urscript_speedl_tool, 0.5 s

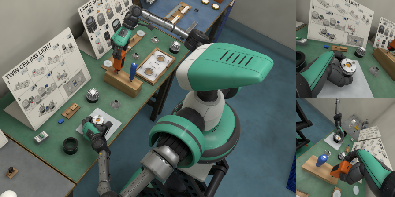R 81 1174 1217, 0 100 0, -51 0 -86, 37, tips 15 20 124, 23 71 125, 6 72 125, -10 41 58, -22 41 52. L 9 1352 924, 32 58 75, 92 1 -40, 51, tips 15 -14 124, 24 -79 126, 7 -81 125, -9 -40 61, -21 -40 55. Base. Camera 1384, 14 77 63, 98 -18 0

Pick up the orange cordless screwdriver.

speedl(in_tool([-0.001, 0.000, -0.011, 0.00, 0.00, 0.00]), a=5) # right
rq_move(199) # right
set_thumb([0.005, 0.042, -0.023]) # right
set_index([-0.002, -0.023, -0.009]) # right
set_middle([0.000, -0.020, -0.009]) # right
set_ring([0.000, 0.003, -0.002]) # right
set_little([-0.001, 0.002, -0.004]) # right
speedl(in_tool([-0.004, 0.000, 0.003, 0.00, 0.00, 0.00]), a=5) # left
rq_move(167) # left
set_thumb([0.004, -0.044, -0.019]) # left
set_index([-0.002, 0.020, -0.007]) # left
set_middle([-0.002, 0.020, -0.008]) # left
set_ring([-0.002, -0.001, -0.006]) # left
set_little([-0.001, -0.002, -0.005]) # left
set_base([0.000, 0.000, 0.000])
